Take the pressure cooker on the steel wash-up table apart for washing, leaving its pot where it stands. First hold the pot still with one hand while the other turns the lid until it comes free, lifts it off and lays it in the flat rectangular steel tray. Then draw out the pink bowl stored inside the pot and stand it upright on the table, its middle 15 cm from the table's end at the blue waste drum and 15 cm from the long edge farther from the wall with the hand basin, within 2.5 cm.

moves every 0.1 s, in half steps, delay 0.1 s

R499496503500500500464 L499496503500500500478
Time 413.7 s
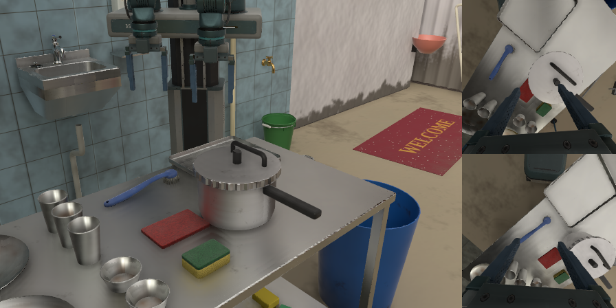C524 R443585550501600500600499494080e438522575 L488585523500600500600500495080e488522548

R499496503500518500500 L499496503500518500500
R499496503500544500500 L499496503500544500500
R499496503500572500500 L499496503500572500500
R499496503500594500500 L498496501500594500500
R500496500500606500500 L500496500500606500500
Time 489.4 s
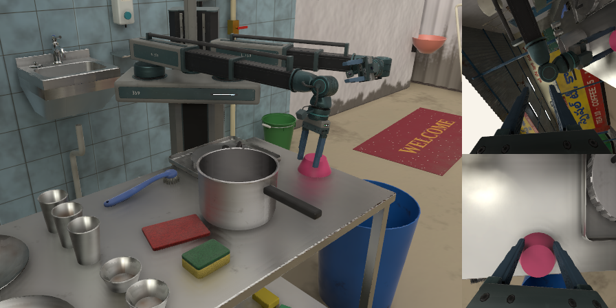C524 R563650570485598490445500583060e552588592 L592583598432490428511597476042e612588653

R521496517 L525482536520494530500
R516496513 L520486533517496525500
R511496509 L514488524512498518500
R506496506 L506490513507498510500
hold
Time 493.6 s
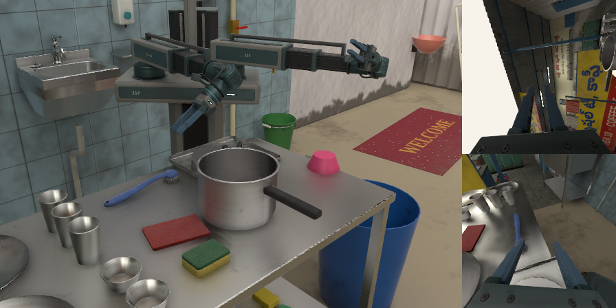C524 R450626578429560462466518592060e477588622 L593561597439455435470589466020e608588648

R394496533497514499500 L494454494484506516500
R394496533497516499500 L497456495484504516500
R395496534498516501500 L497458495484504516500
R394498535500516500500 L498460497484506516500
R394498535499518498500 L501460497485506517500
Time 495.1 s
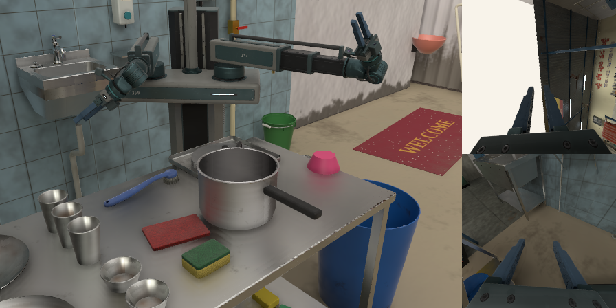C524 R367627605422562498517524596060e414588632 L593541594452423458443564449020e603588635

R468498514500508500500
R489498505
hold
hold
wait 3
R499504503e501506502 L497504502e500506500
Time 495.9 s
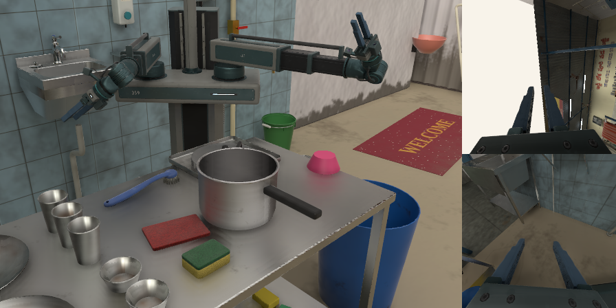C524 R361627608422562502522524595060e411588632 L593541594452423457443564449020e603588635

R499512503e501514502 L497510502e500514500
R498520501e500522500 L498518501e500522500
R498524501e500526500 L498524501e502526499
R498530501e500532500 L498530501e500532500
R498538501e500538500 L499536503e500538500
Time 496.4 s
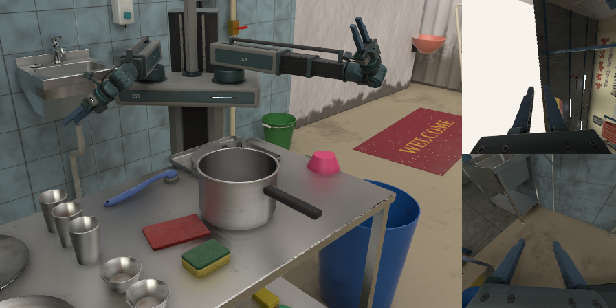C524 R361632608422562502521524595060e411594632 L593546594452423458443564449020e603594634

R498544501e498542501 L499542503e501542502
R498550501e498544501 L498548501e502544503
R499554503e497546502 L497554502e505546504
R498554501e497544502 L497554502e505544504
R498552501e498544501 L499550503e504544502
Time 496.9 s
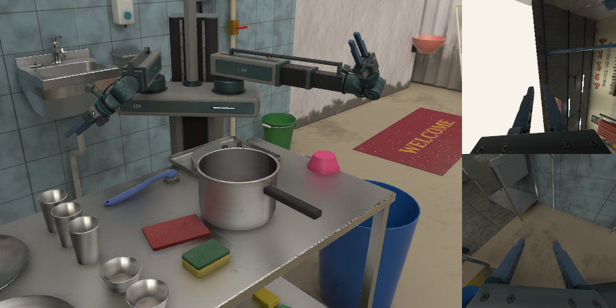C524 R361645608422563502522524595060e410606632 L593558594451424457443565450020e603606635

R498550501e498544501 L498550501e503544501
R499548503e501544502 L498548501e500544500
R499550503e500544500 L498550501e501544502
R500550500e500544500 L498550501e503544501
R500550500e500544500 L499550503e501544502
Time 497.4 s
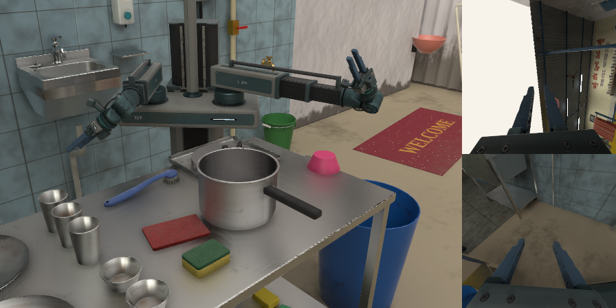C524 R361658608423563502522523595060e410619632 L593571594451425457443566450020e603619635

R498548501e500544500 L498548501e501544502
R498548501e498544501 L498548501e500544500
R498550501e498544501 L498550501e501544502
R498552501e498544501 L499550503e501544502
R499552503e498544501 L499550503e501544502
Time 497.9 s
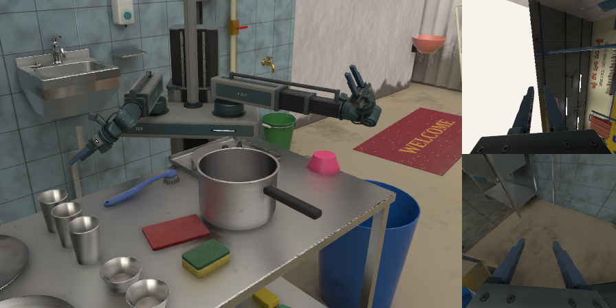C524 R361670608423563502522523595060e410631632 L593584594451425457444566450020e603631635

R499548503e501544502 L497548502e500544500
R498548501e500544500 L497548502e500544500
R500550500e500544500 L498550501e501544502
R500550500e500544500 L498550501e503544501
R498550501e498544501 L498550501e503544501
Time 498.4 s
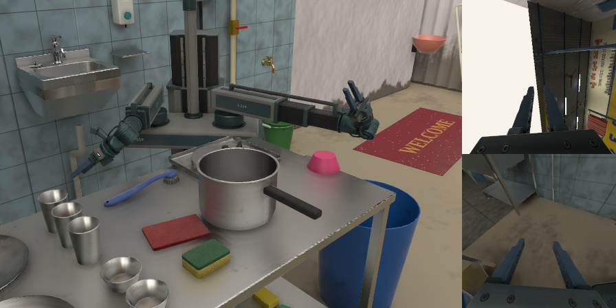C524 R362683608423564502522523595060e410644632 L593596594451425457444566450020e603644635

R498550501e498544501 L498550501e503544501
R498550501e498544501 L498550501e503544501
R500550500e500544500 L499550503e501544502
R499548503e501544502 L499548503e501544502
R499548503e501544502 L498548501e500544500
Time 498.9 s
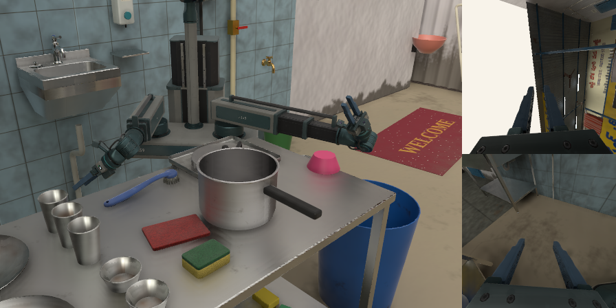C524 R361695608423564502522523595060e410656632 L593609594451425457444566450020e603656635

R498550501e498544501 L498550501e500544500
R500550500e500544500 L498550501e501544502
R500550500e500544500 L498550501e501544502
R498548501e500544500 L498548501e500544500
R498548501e498544501 L498548501e500544500
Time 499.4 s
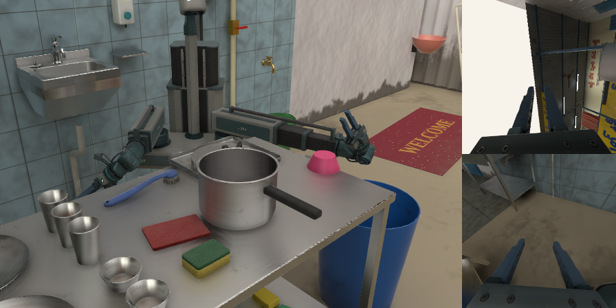C524 R361708608423563502522523595060e410669632 L593621594451425457444566450020e603669635

R498550501e498544501 L498550501e501544502
R500550500e498544501 L498550501e501544502
R500548500e500544500 L499548503e501544502
R501544502e501544502 L499544503e500544500
R499540503e504544502 L498540501e498544497
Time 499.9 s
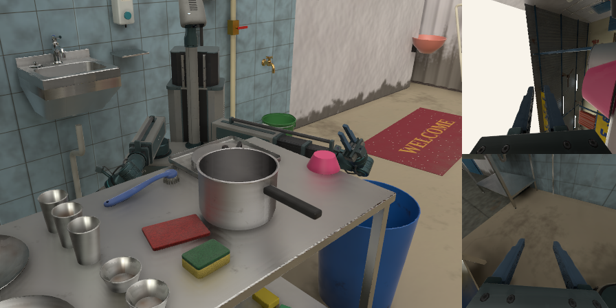C524 R361720608423563502522524595060e410682632 L593633595451424457443565450020e603682635

R498532501e503540501 L498532501e497540495
R498524501e500528500 L498522501e499528498
R500514500e500516500 L498512501e500516500
R500508500e500508500 L498506501e500508500
hold
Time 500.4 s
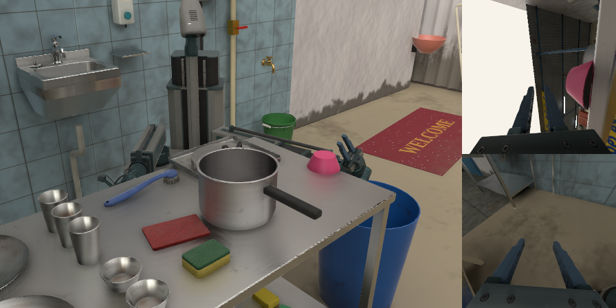C524 R361727608421562502521524595060e411688632 L593641594452423458443564449020e603688635

hold
hold
R498500501 L498500501
R498510501e501512502 L498510501e500512500
R498526501e501528502 L498526501e500528500
R500542500e498540501 L501542502e503540501
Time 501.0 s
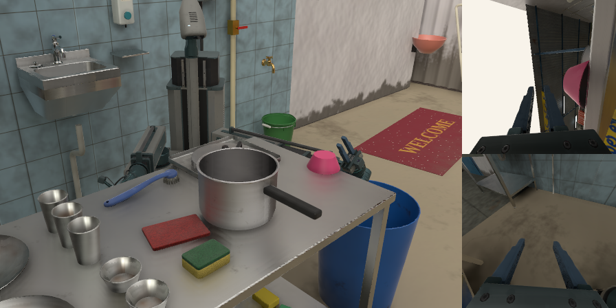C524 R361730608422562502521524595060e411691632 L593644594452423458443564449020e603691634

R500554500e497546502 L501552502e505546504
R501556502e496546501 L498556501e505546504
R499552503e497544502 L498552501e502544503
R498550501e498544501 L498550501e501544502
R498546501e500544500 L498544501e500544500
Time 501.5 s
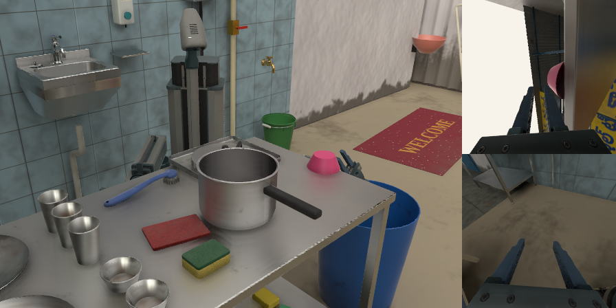C524 R361744608423563502522523595060e410704632 L593657594451425457443566450020e603704635

R500532500e504540499 L498532501e495540496
R500514500
hold
hold
hold
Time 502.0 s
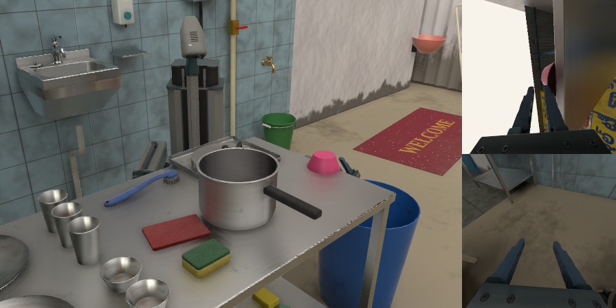C524 R361748608422562502522524595060e411709632 L593661594452423458443564449020e603709634

L497498499
L490498492
L483496485
L475494481498500501500
L474492479497500502500
L479490483496500505500
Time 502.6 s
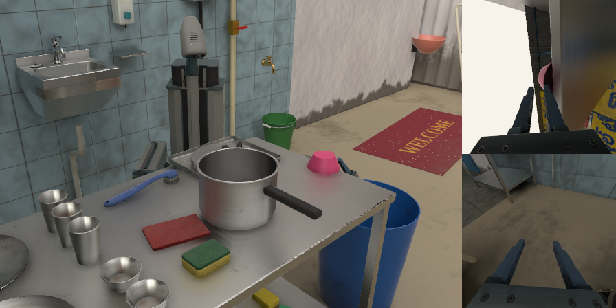C524 R361748608422562502522524595060e411709632 L589661591452423458442563449020e598709631

L484486487494500506500
L487482492491500508500
L489480495491500511500
L492480496491500511500
L493480497491500511500
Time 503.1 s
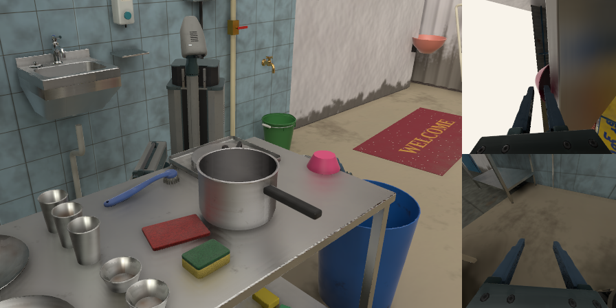C524 R361748608422562502522524595060e411709632 L586657588458417463438556445020e592709626

L492480496489500512500
L493482497491500511500
L495484496492500510500
L496486498491500508500
L497488499493500507500
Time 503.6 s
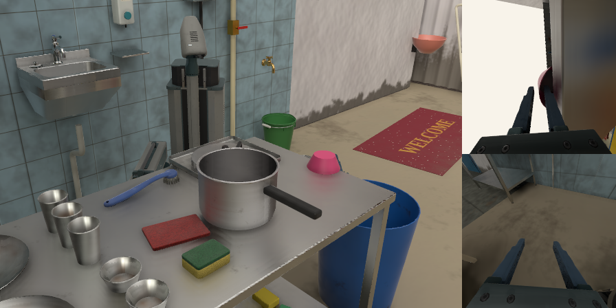C524 R361748608422562502522524595060e411709632 L585654587466411470433545441020e588709622

L497492499496500505500
hold
hold
hold
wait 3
L501496502
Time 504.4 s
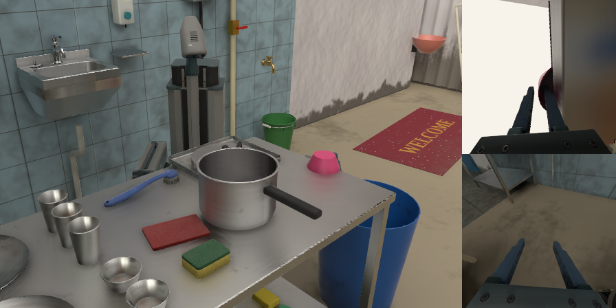C524 R361748608422562502522524595060e411709632 L584652586469409473431541440020e586709620

hold
hold
L498498501
L498498501500500500480
hold
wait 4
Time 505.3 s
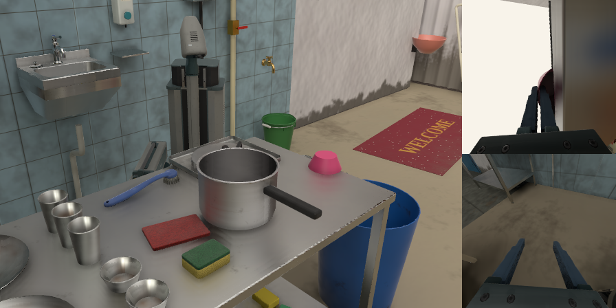C524 R361748608422562502522524595060e411709632 L584652586470409473431541440003e586709620

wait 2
R498496501 L498496501
R498490501e501492502 L498490501e501492497
R500482500e501482502 L499480503e502482499
R501472502e501472502 L499470503e502472499
R501464502e501466502 L498462501e502466499
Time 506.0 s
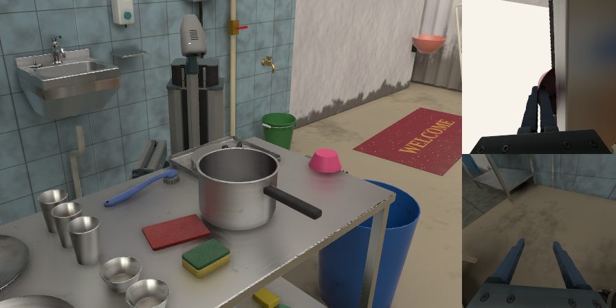C524 R361745608422562502522524595060e411706632 L584649586469409473431541440003e586706620

R498456501e501460502 L498454501e501460497
R498448501e503456501 L500446500e498456497
R498440501e506454501 L501438502e496454493
R500442500e504456499 L499440503e497456495
R500446500e503456501 L499442503e499456498
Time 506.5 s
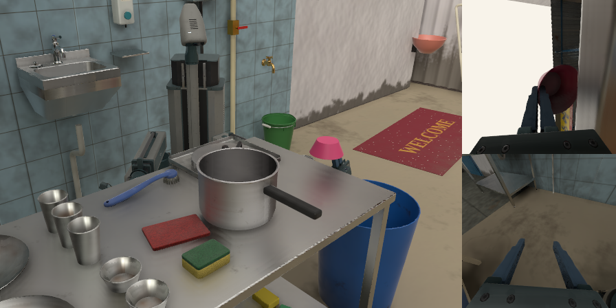C524 R361732608421561502521524595060e411694632 L584637586471408474431539439003e585694620

R498446501e501456502 L498440501e499456498
R498446501e501456502 L498442501e499456498
R498448501e501456502 L498442501e499456498
R500448500e501456502 L499444503e500456500
R500448500e501456502 L499444503e500456500
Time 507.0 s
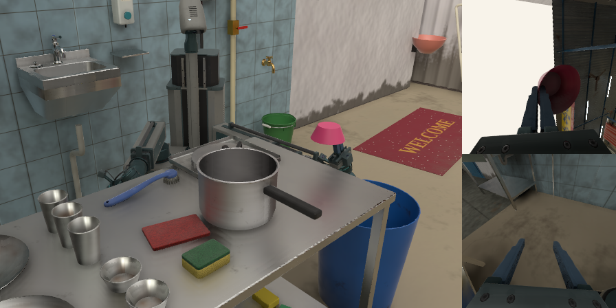C524 R361719608421561502521524595060e411681632 L584624586471408474431539439003e585681620

R499448503e501456502 L499442503e499456498
R499448503e501456502 L499442503e499456498
R498448501e501456502 L498442501e499456498
R500448500e500456500 L498444501e499456498
R498446501e503456501 L498440501e499456498
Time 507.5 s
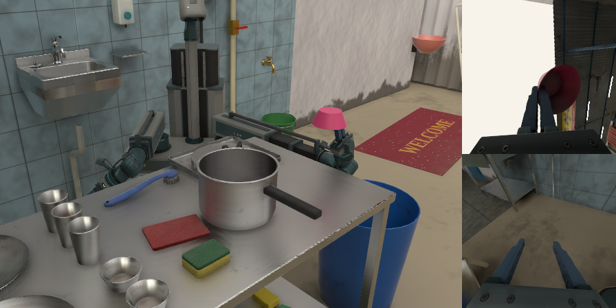C524 R361707608421561502521524595060e411669632 L584612586471408474431539439003e585669620

R498446501e501456502 L499442503e499456498
R498448501e500456500 L499444503e500456500
R500448500e501456502 L499442503e500456500
R500448500e501456502 L498442501e499456498
R499446503e501456502 L498442501e498456497
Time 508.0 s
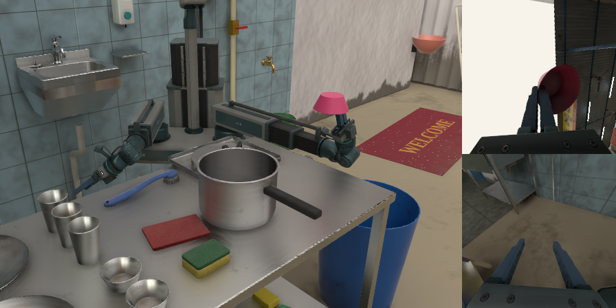C524 R361694608421561502521524595060e411656632 L584599586471408474431539439003e585656620

R499446503e501456502 L499442503e499456498
R498448501e501456502 L499442503e499456498
R498448501e500456500 L498442501e499456498
R498452501e498456501 L498446501e502456499
R500460500e496456501 L499454503e505456504
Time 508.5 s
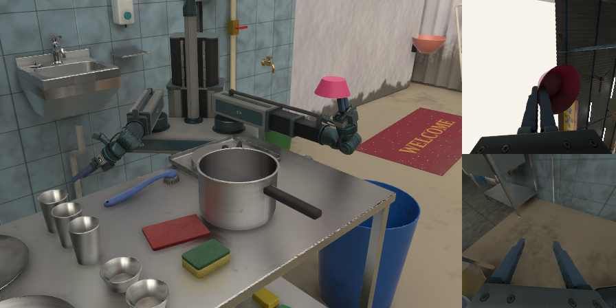C524 R361682608421561502521524595060e411644632 L584587586470408474431540439003e585644620

R500470500e497466499 L499466503e505466504
R499482503e498482501 L498480501e503482501
R499492503 L498492501
hold
hold
hold
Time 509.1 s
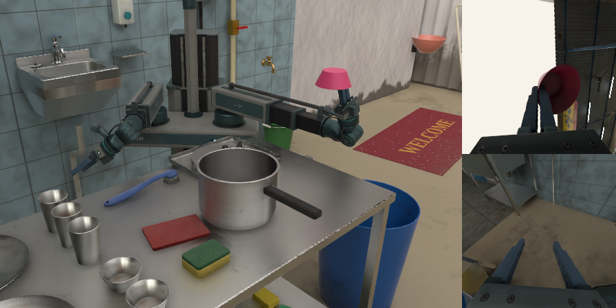C524 R361678608421562502521524595060e411639632 L584582586470409473431541440003e586639620

L493502490504500495500
L488508475509500492500
L482514462513498487500
L479522454517498482500
L476530446522498478500
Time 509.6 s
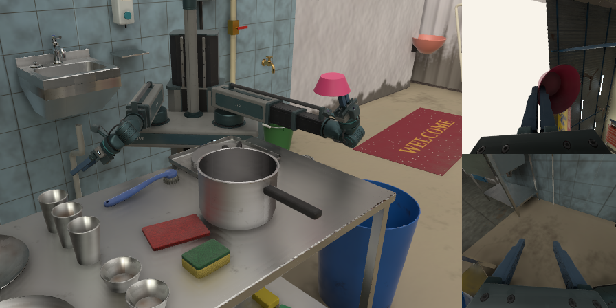C524 R361678608421562502521524595060e411639632 L581586578462415465436552443003e587639617

L475538442523498477500
L474542440523498477500
L477548441522498475500
L479552444524498474500
L481554447524498474500
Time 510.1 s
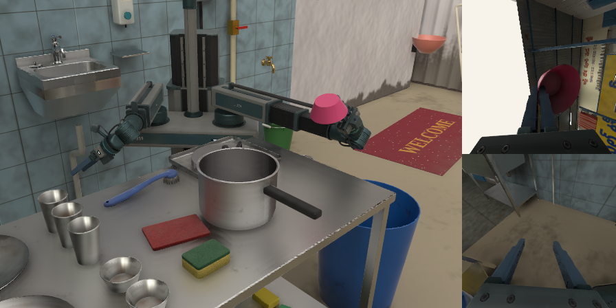C524 R361678608422562502522524595060e411639632 L575598562446434448451575456003e591639612

L484556451522496475500
L486560451522496475500
L489562455524498474500
L491562458522498475500
L495558465519498478500
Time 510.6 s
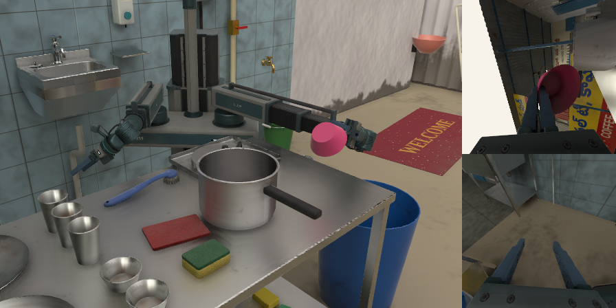C524 R361678608422562502522524595060e411639632 L572614549435460435471592473003e595639607

L498550472517498482500
L498540479514500486500
L498528487509500489500
L498514494
hold
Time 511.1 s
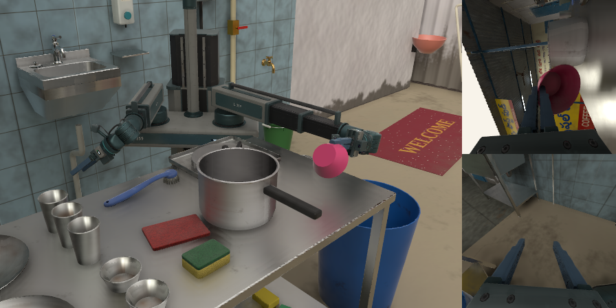C524 R361678608422562502522524595060e411639632 L572624544432476431483597483003e597639604

L499498503500500500500
hold
hold
hold
L498496501
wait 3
R498496501 L497494502
R498490501e500492500 L497488502e498492501
R498480501e500482500 L499478503e498482501
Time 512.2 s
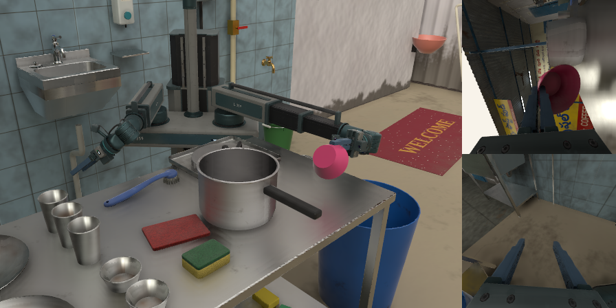C524 R361678608421562502521524595060e411638632 L572624544432476431483597483003e597638604

R498470501e500472500 L499466503e500472500
R498462501e500462500 L499458503e500462500
R499452503e503458501 L498450501e498458501
R501444502e504454502 L498442501e499454498
R501440502e506454501 L498438501e497454499
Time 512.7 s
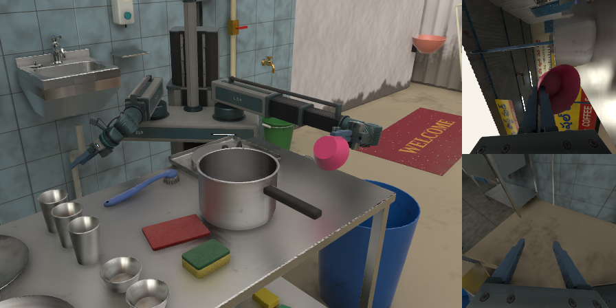C524 R361668608421562502521524595060e411628632 L572615544432476431483597483003e597628604

R498442501e503456501 L499442503e498456501
R498444501e501456502 L499444503e498456501
R498448501e500456500 L499446503e498456501
R498448501e500456500 L498446501e498456501
R498448501e498456501 L498448501e498456501
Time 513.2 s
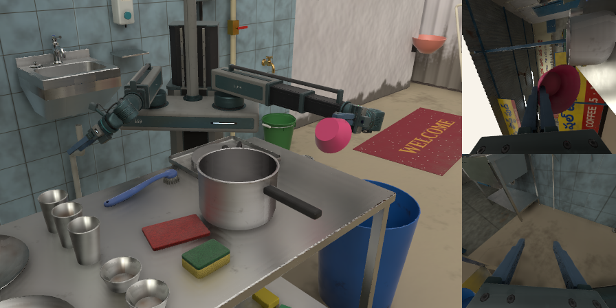C524 R362655608421561502521524595060e411616632 L572601544432474431482597482003e597616604

R498446501e501456502 L498444501e498456501
R499446503e501456502 L499444503e498456501
R499446503e501456502 L499446503e498456501
R498448501e501456502 L499446503e498456501
R498448501e500456500 L497446502e498456501
